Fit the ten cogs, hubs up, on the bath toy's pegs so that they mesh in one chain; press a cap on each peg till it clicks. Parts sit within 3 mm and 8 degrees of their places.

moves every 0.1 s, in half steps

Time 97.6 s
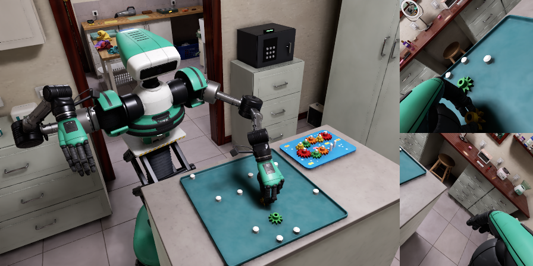C532 R403630430500600500549500413096t515488623i521606624m504606625r487607622l472604602e329631481 L548692440500600500472500596014t515470624i524442625m507441626r490460561l479461556e550654547

L505468503r500499497l500499498
L513454509500498500500i499503499
L537440521500492500500t501492498l500499498
L562436534500486500500r500499498
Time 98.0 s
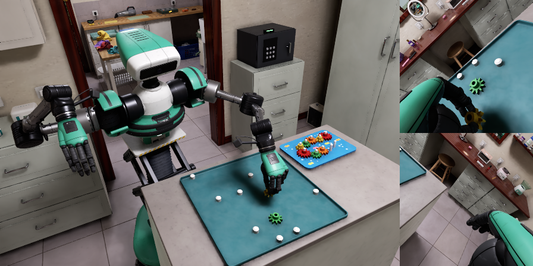C532 R403630430500600500549500413096t515488623i521606624m504606625r487607622l472604602e329631481 L553682442500600500469500595014t515470624i524442625m507441625r490459559l478460553e551651548

L589446548502478501500l500499499e521470537
L606464558502474501500r500499499l500499499e521476547
L616484565500472500500t501491498r500499499e519486553
L615494569500472500500m499505498e515492552
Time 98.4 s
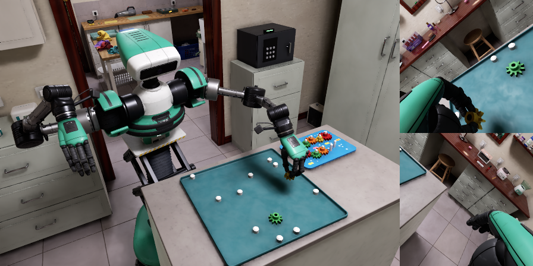C532 R403630430500600500549500413096t515488623i521606624m504606625r487607622l472604602e329631481 L575675455500600500452500588014t515470624i524442625m507441625r490458557l478458552e556646557

L615498574500472500500e512494552
L612500577500472500500e510494551
L607502581500472500500i499504499r500499499l500500499e509494550
L605500584500472500500
